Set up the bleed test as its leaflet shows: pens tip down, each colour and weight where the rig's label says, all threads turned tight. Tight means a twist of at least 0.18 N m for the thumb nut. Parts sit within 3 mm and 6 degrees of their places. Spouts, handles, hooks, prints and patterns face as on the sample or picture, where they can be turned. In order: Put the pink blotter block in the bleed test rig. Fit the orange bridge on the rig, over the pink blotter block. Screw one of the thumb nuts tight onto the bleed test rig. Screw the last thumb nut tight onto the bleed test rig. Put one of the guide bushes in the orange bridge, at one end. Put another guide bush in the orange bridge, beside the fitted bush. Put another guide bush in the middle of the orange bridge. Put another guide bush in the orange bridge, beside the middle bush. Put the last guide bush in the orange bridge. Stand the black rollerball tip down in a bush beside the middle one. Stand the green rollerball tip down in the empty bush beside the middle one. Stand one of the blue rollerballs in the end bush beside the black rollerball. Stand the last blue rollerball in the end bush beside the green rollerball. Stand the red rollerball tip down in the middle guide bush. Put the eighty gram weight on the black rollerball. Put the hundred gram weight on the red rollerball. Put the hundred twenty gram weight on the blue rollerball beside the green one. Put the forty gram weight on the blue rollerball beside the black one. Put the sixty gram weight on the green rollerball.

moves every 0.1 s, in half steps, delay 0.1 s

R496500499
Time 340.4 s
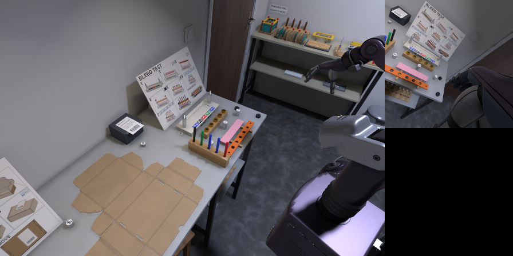C543 R619615435500600500436500577080t513490603i518589604m503590605r489590602l476588586e667591364

hold
Ri501500500r500491501l500498501
Rm501500500r500464495l502480506
Ri502500500m502500500r502446473l505455497
Rr502456456l506448473
Rl504466460
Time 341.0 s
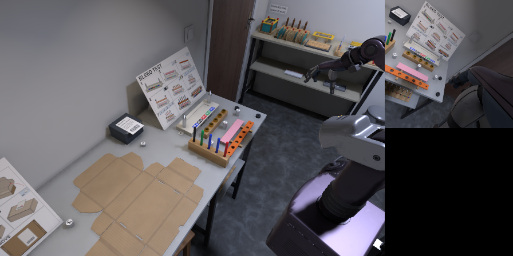C543 R619615435500600500436500577080t513490603i519589604m504590605r489554597l478566591e667591364

hold
Rl500500487
Rr500500498l501500498
R498500500r500500498l500500498
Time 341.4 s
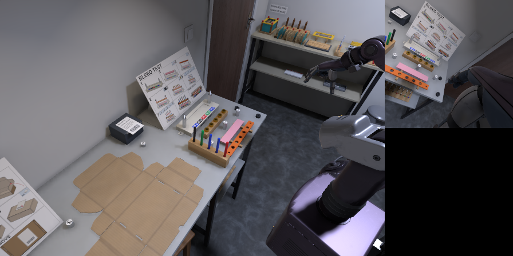C543 R619615435500600500436500577080t513489603i520589604m505590605r491533559l482532552e667591364

R499506504502498498500
R498514510505498495500r500500498l500500499
R497526516508496491500l500500499
R496536522510492490500
R495548527513488486500r500500499e508528522
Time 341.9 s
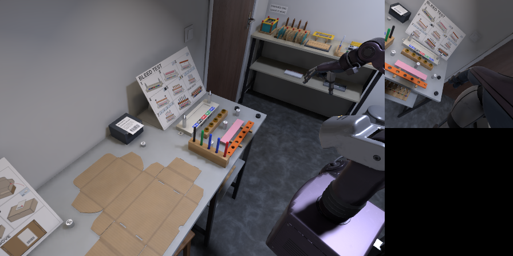C543 R619618437503600503435500576080t513489603i520589604m505590605r491533557l482532551e667591365

R490556531518486483500e509536528
R483562533522482482500r500501499e509538528
R475568536526476481500e508540532
R463572536530468479500e505544536
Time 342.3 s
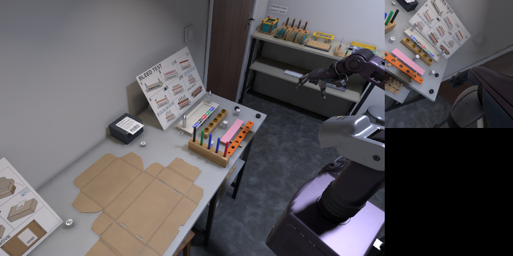C543 R618628444513598515427499569080t513489603i520589604m505590605r491533556l482532550e668598370

R447574531534462480500e503548539
R430572523538454481500e500554541
R410568513542446482500e496554544
R392558500548438485500e491558545
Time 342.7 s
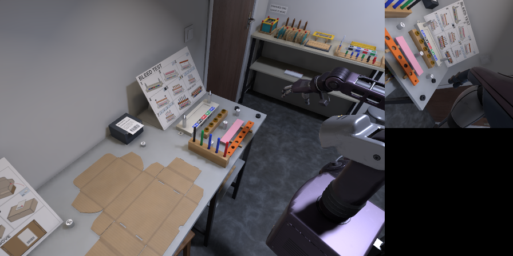C543 R609643451518589541412496547080t513489603i520589604m505590605r491534556l482532550e669607377

R375546484555430488500e487562546
R361528469563424492500e483560546
R358508454570422495500e477556545
R361486441580420499500e478554541
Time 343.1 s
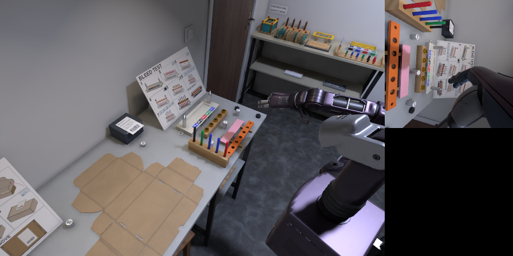C543 R584652450497566575400496500080t513489603i520589604m505590605r491534556l482532550e666619387

R366462432591420501500e474548538
R380444426604422502500
R395434421616426502500
R412430416626432502500
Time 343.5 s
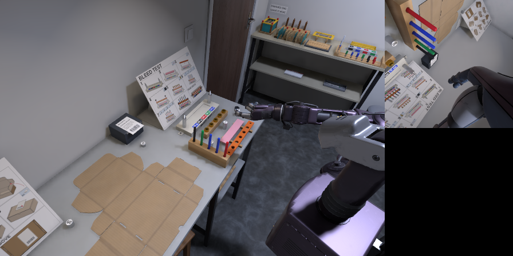C543 R556644437450512586415514449080t513489603i520589604m505590605r491534556l482532550e661630395

R424434408634436503500
R435446404640440504500
R448466400642444503500
R458492398642446501500
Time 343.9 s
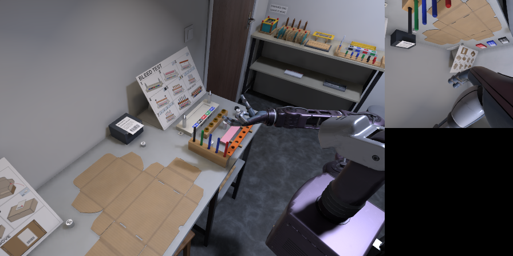C543 R539629418420450535439563452080t513489603i520589604m505590605r491534556l482532550e653634402

R468518402642446501500
R476540412641446499500
R487556430635446495500
R495570452632448493500
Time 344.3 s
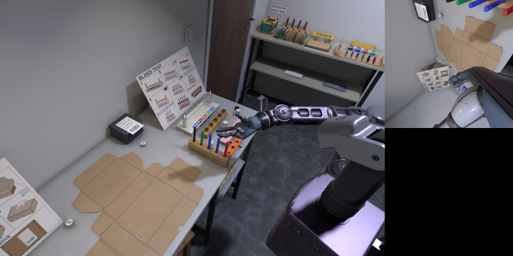C543 R533632395424457452447584509080t513489603i520589604m505590605r491534556l482532550e645633408

R500576478626450492500
R504576501620452488500
R508570522613454485500
R511562539605458482500e472448509
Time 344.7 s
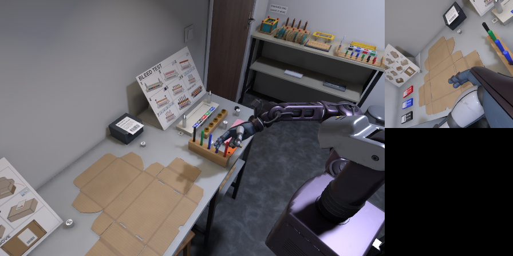C543 R533649389449524418439557555080t513489603i520589604m505590605r491534556l482532550e638631412

R514550554598464480500e477424504
R514534564592468479500e484432501
R514522564581472479500e484460501
R514512564569476479500e485474501
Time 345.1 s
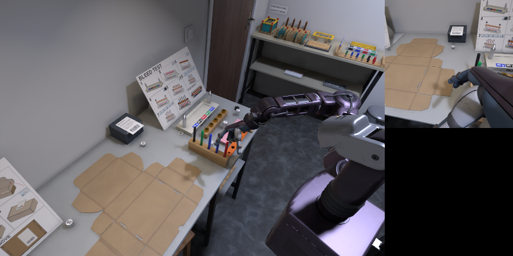C543 R537662400476580445427523565080t513489603i520589604m505590605r491534556l482532550e633620414

R513502560561480481500e488476500
R510496553552486484500e490482500
R508492544543488486500e490480498
R506492534533492488500e494484499
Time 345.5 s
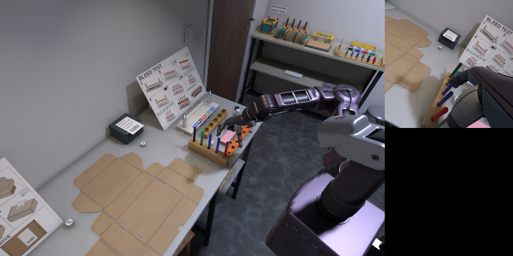C543 R540663414493598483420505559080t513489603i520589604m505590605r491534556l482532550e630615414

R504494521522496492500
R502496511511498494500
hold
hold
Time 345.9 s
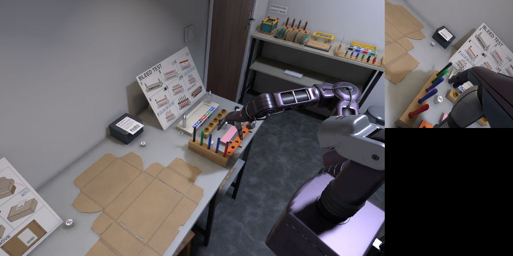C543 R542662420500600499417500556080t513489603i520589604m505590605r491534556l482532550e629613414

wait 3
R499500496
R499500494
hold
hold
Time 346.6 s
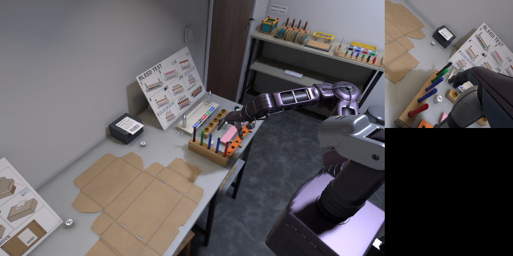C543 R542662420500600500417500556080t513489603i520589604m505590605r491534556l482532550e628613414

R498498498
hold
B501499500
B505491500
B512479501
B519466502
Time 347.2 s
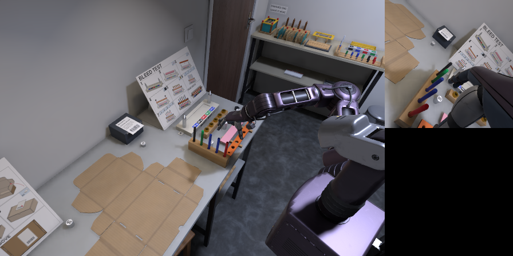C543 R542662420500600500417500556080t513489603i520589604m505590605r491534556l482532550e629613415

B526456502
B530449502
B532445502
B531446502
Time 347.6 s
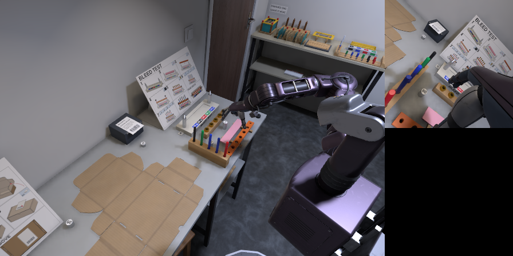C543 R548662439500600500417500556080t513489603i520589604m505590605r491534556l482532550e635613433

B529450502
B525458501
B518469501
R496498491502500500500 B510481501
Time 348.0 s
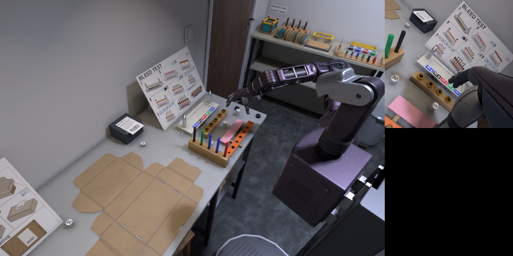C543 R556663462500600499417501556080t513489603i520589604m505590605r491534556l482532550e642613456

R496496489
R500496492
hold
hold
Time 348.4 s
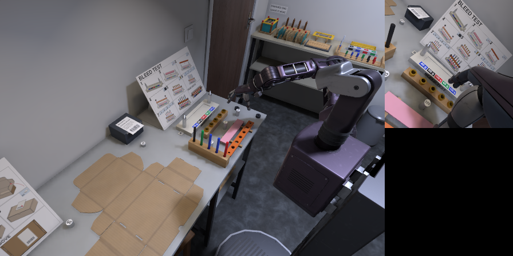C543 R557662466500600500417500555080t513489603i520589604m505590605r491534556l482532550e643612461

hold
hold
hold
hold
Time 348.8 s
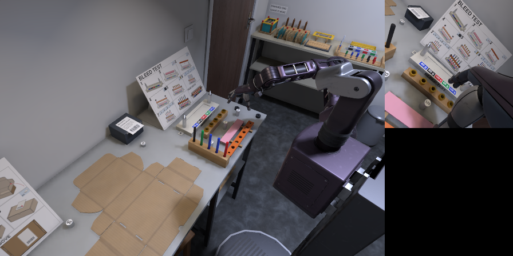C543 R557662466500600500417500555080t513489603i520589604m505590605r491534556l482532550e644613461

hold
hold
R500512498t500503501i500496501m500496500
R498526498t500512501i500485501m500488500
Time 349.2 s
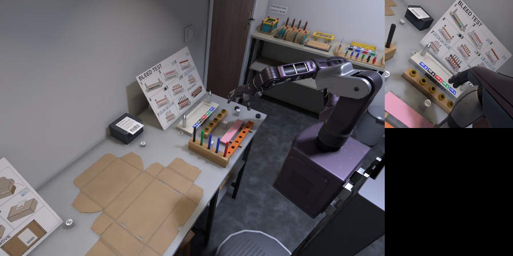C543 R557662466500600500417500555080t513489603i520589604m505590605r491534556l482532550e644613461

R498554500m500488500
R496576501t500513500i500489500m500488500
R496594501t500509500i500497500m500495500
R496602501i500496500m500495500
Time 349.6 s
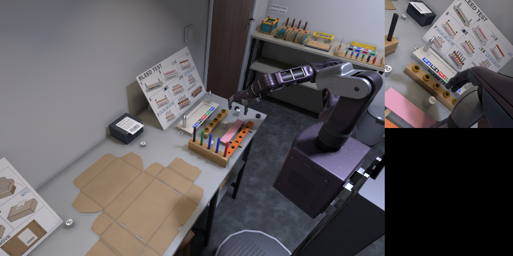C543 R557672466500600500417500555061t513502605i520574605m505577605r491534556l482532550e643617462

R498602500t500505500i500499500m500499500e486542510
R498592500t500513499i500494500m500494499r500500499l501501499
R498566498t500504500i500498500m500497500r500500499l501500500
R498540498t500497500i500499500m500498500r500499500
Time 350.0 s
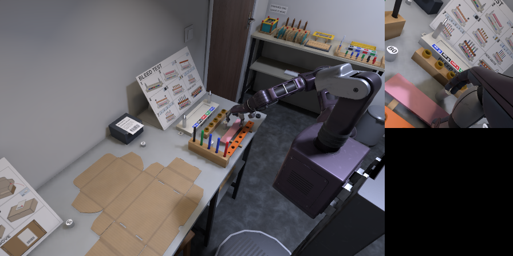C543 R556692467500600500417500555048t513511605i520571606m505573605r491534555l482533550e639626464

R500518498r500500501
Rt500495500i500502500
Ri500501500
hold
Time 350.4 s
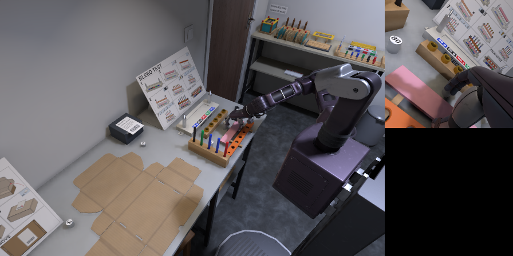C543 R557698467500600500417500555049t513508605i520570606m505570605r492534556l482532550e638629465

hold
hold
hold
R498498500
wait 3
R500510498
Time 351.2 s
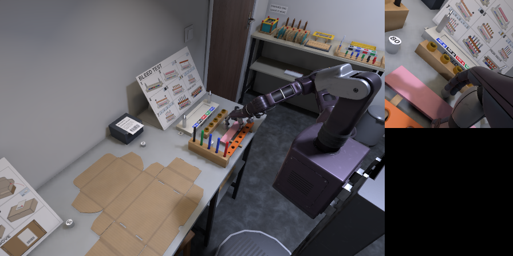C543 R556698467500600500417500555050t513508605i520570606m505570605r492534556l483532550e638629465

R500522500t500505500i500495500m500495500
R498530500
R500536498t500505500m500496501
R502538498t500504500i500495500m500496501
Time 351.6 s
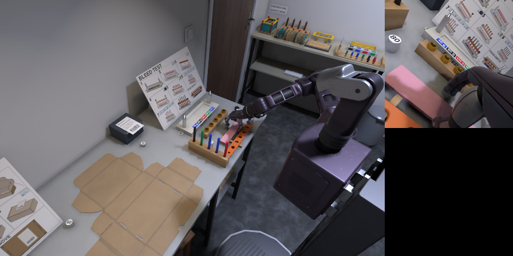C543 R556699467498600502417497555043t513512605i520566606m505568604r492534556l483532550e638630465

Rt500504500i500494500
Rt500504500
Rt500504500i500494500m500501501
Rt500504500i500494500
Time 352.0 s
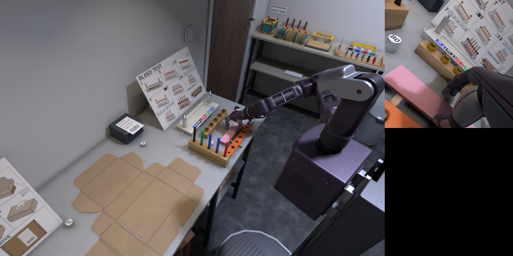C543 R556699467496600504417494555035t513516605i520560606m505568604r492534556l483532550e638631465

Rt500504500i500494500
Rt500504500i500494500m500502502
Rt500504500i500494500
Rt500504500i500494500
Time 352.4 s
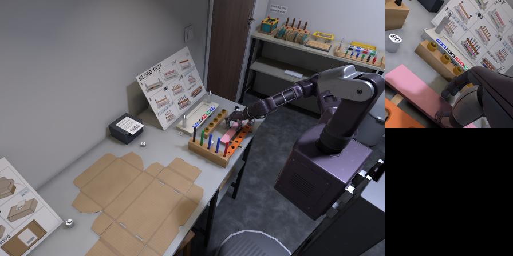C543 R556699467495600504417494555028t513520605i520553606m505569604r492534556l483532550e639632465

Rt500504500i500494500
Rt500504500i500494500
Rt500504500i500493500
Rt500504500
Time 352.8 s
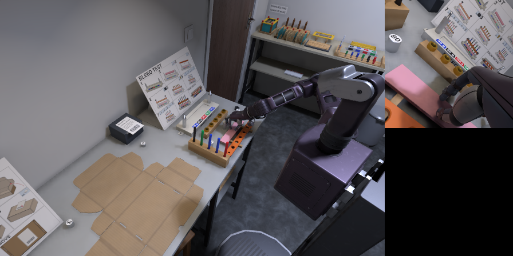C543 R556699467495600504417494555020t513525605i520546606m505569604r492534556l483532550e639632465

Rt499505500
Rt499505500
R500530502t500488500i501511501m501491502
R500520502t500480499i502525500m501497502
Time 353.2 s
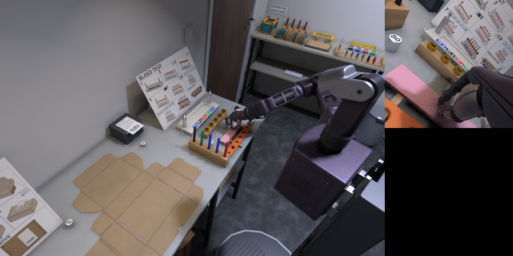C543 R556699467495600504417494555013t512530605i520542606m505569604r492534556l483532550e639632465

R500508500t500481500i500524500m501497503
R500494498m500499502
R499484494t500496500i499507499
R491484484
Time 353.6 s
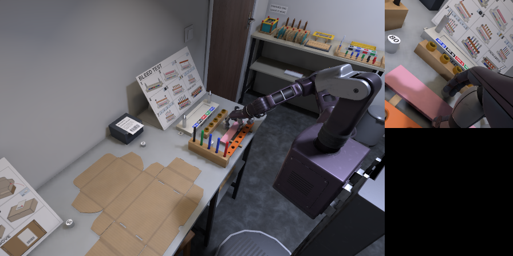C543 R556698468499600501417498555044t512510605i520567606m506567606r492534556l483532550e639630465

R487490473t500498500i500504500m500503500
R485500473m500504499
R486504477
hold
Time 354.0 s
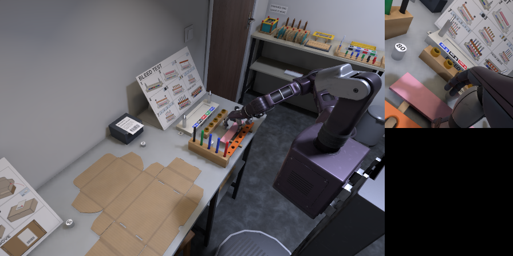C543 R554697464500600500417500555049t512509605i520571606m506569606r492534556l483532550e636629465

R497502493
hold
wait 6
R498514498e498502502
R496526497t500505500i500496500m500495500e491508502
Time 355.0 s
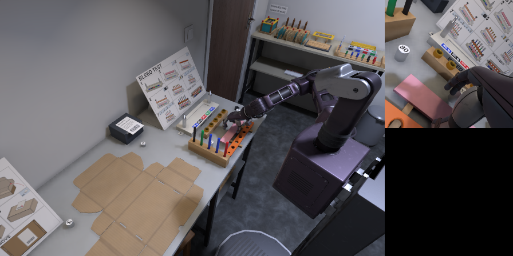C543 R553697463500600500417500555050t512508605i520571606m506571605r492534556l483532550e634629465

R496534497
R498532498i500496500m500495500
R500520498t500504500i500495500m500495500
Rt500504500i500494500m500494500
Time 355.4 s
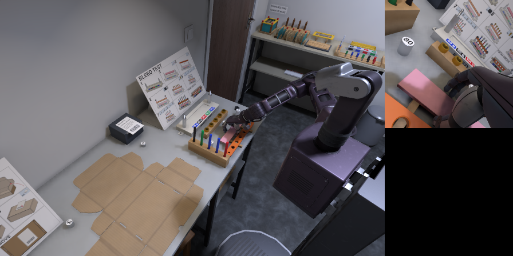C543 R553704462500600500417500555041t512513605i520567606m506565606r492534556l483532550e633632466

Rt500504500i500494500
Rt500499500m500500499
Rt501506499i499498499m500498499r500500499
Rt501511498i499496499m500496499r500500497l500500498
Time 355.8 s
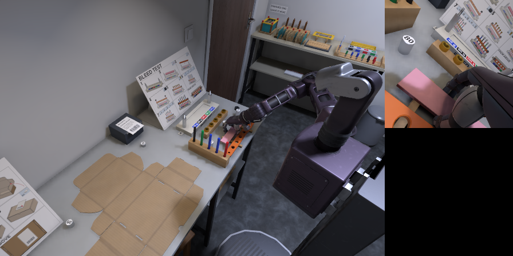C543 R553704462500600500417500555038t512512605i520562606m506563605r492534556l483532550e632632466

Rt501513498i499496499m499494499
Ri500494499l501500498
Rr500500498l501500498
Rm500494498r500500498
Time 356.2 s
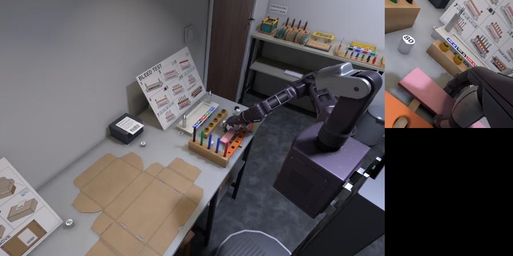C543 R553704463500600500417500555036t513514605i520563605m505563605r492534553l483532548e633632466

Ri499494499r500500498l500500498
hold
Rr500500498l500500498
R498494498
R498486498
R496472499t500511498r500501498l500501499
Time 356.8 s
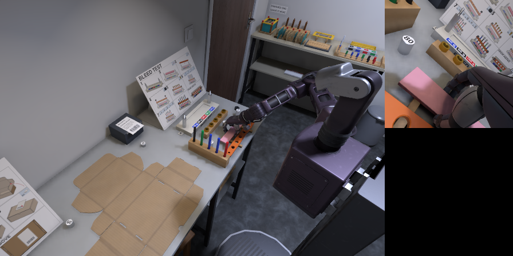C543 R553703463500600500417500555036t513514605i520563605m505562605r492533550l482533545e633632466

R494456501
R482444509
R463440521
R442454536
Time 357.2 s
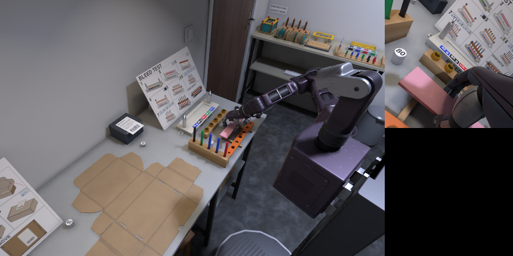C543 R551694464500600500417500555036t512514604i520562605m505562605r492534548l482533544e633628466

R424476546502498498500t500512498r500501499l500501499e434474504
R412494554
R409500558504500499500
R411504558
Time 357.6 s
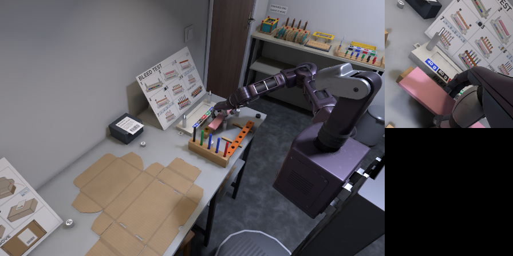C543 R535690474501600501416500555036t512514604i520562605m505562605r492535548l482534543e620623466

R411504558
R414504555502500500500
R419504552504500499500
R433512542
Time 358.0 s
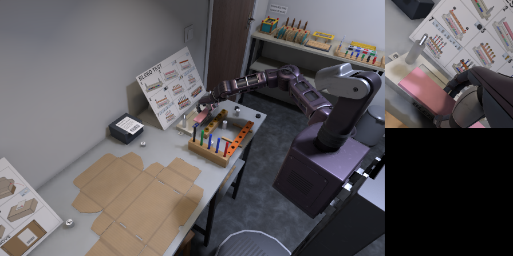C543 R517691486502600501416500555035t512514604i520562605m505562605r492535548l482534543e602625464

R452526529
R472534517
R488530508
R498518502
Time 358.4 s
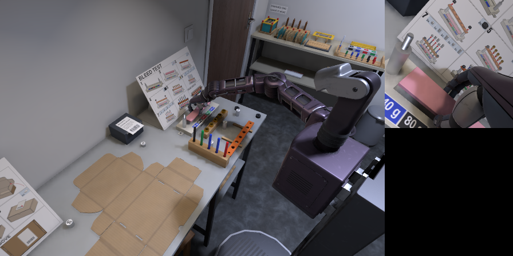C543 R508696492502600503416500555035t512514604i520562605m505562605r492535548l482534543e590631460

hold
hold
hold
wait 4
R501498496502500500500
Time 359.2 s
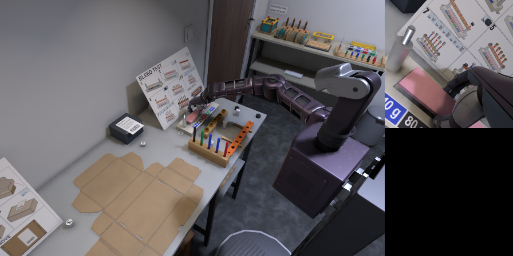C543 R508698492502600503416500555035t512514604i520562605m505562605r492535548l482534543e589633460

R499500496504500499500
R499502496
R499504496505502497500
R500508498
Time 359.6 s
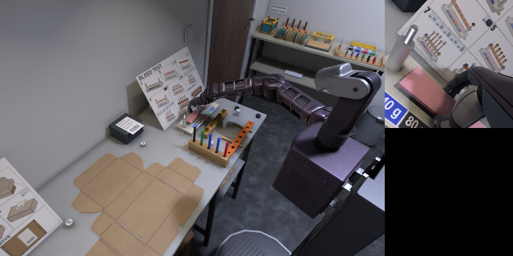C543 R508698492502600505416499555035t512514604i520562605m505562605r492535548l482534543e588633460

R499510496
R499508496
R499504494
hold
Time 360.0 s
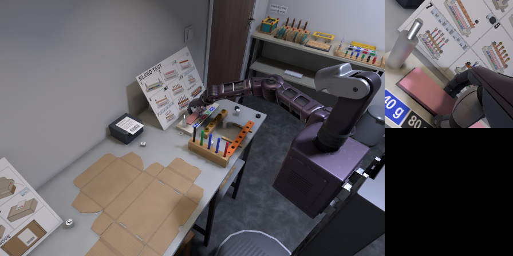C543 R508700492503600506417499556035t512514604i520562605m505562605r492535548l482534543e588634459

Rt501509499i500496500m500495499r500501499
Rt500503500i500499500m500498500r500501500
Rt500499500i500501500m500501500r500499500
Rt500497500i500503500m500503500r500499500
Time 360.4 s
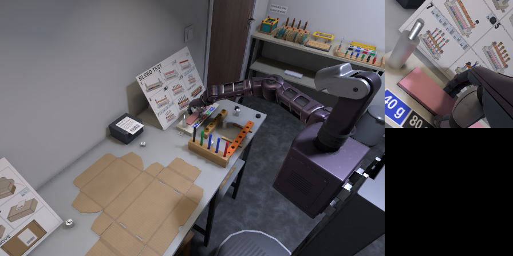C543 R508700492503600506417499556037t512513605i520563606m505563605r492536547l482534543e588634459

Rt500495500i500505500m500505500
Rt500494500i500508500m500507500r500500503l500500502
Rt501496500i500508500r500499503l500499503
Rt501499500r500499506l500499505
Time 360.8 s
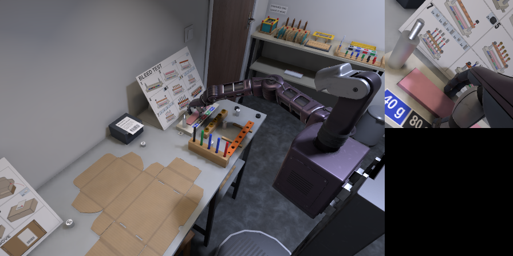C543 R508700492503600506417499556048t512508605i520569606m505569605r492535549l482534544e588634459

Ri500501500m500501500
Ri500499500
Ri500498500r500500502l501499502
R498498498r500500502
Rl500500501
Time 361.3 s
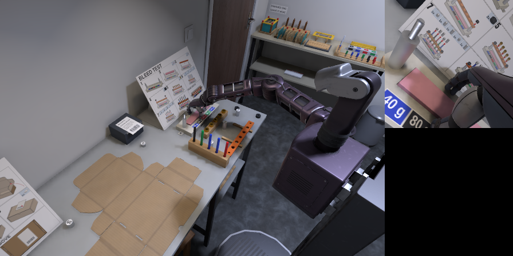C543 R508700492503600506417499556050t513508605i520571606m505571605r492534554l482533549e588634459

Rl500500501
R500498498496500501500
R502496498491500506500
R502496500489500506500
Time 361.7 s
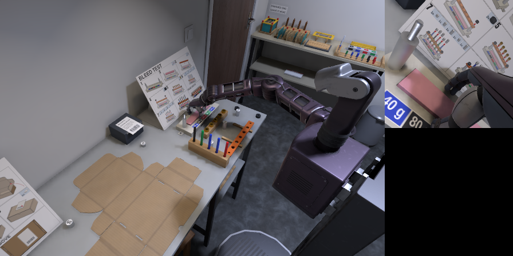C543 R508700492503600504417500556050t513508605i520571606m505571605r492534555l482533550e587634459

R500498502
R494498501498500502500
R492498500
R494498501
